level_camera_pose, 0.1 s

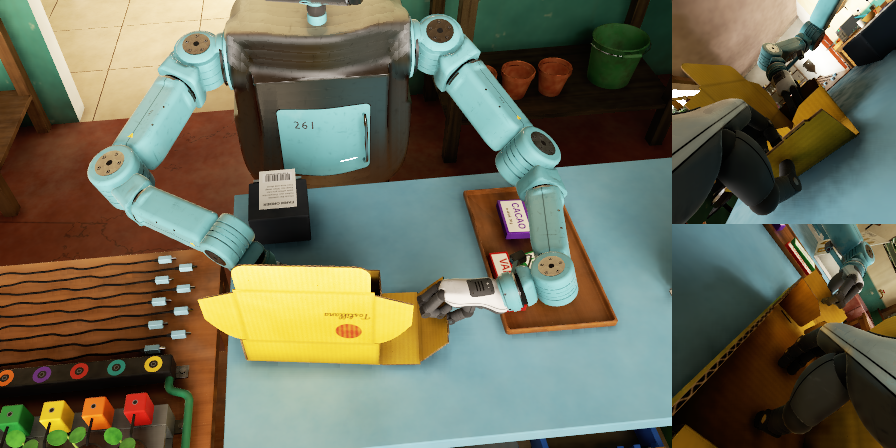R -96 919 628, 1 99 -15, 100 -1 -6, 60, tips 15 9 124, 21 83 125, 4 84 125. L 127 899 608, -55 83 -5, 83 55 7, 0, tips 17 -35 106, 20 -49 104, 6 -48 68. Base. Camera 1796, -3 73 68, 100 4 0
R476730407501599485600499494060t500500500i500500500m500500500 L532725402445583495583555507000t500500500i500500500m500500500 B500500500

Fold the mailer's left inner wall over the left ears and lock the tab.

R476735407499599486600500495059t502506500i501510500 L529721402450586496586550507000t502485491i501508496m500501498
